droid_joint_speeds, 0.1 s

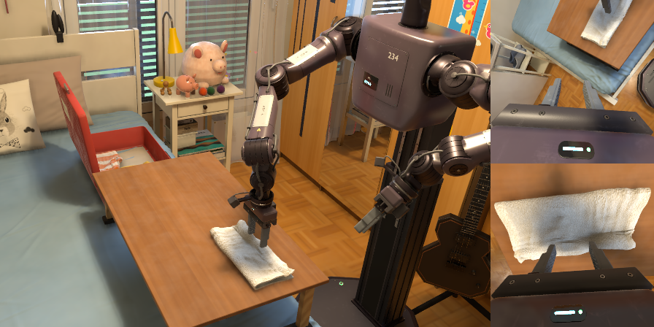R joints 67 5 -97 57 -70 -15 140, 497 -5 829, 0 0 -100, 1 -100 0, 59. L joints 32 105 -72 144 -10 -29 36, 377 275 1018, 62 -17 -76, -75 -41 -52, 39. Torso joints 834. Base. Camera 1163 994 1751, -45 -74 -49, -87 49 6

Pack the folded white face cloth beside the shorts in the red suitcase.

[-0.17, -0.09, -0.09, -0.31, 0.32, 0.02, -0.27, 0.46, 0.00, 0.00, 0.00, 0.00, 0.00, 0.00, 0.00, 0.64, 0.000, 0.000, 0.000, 0.00]
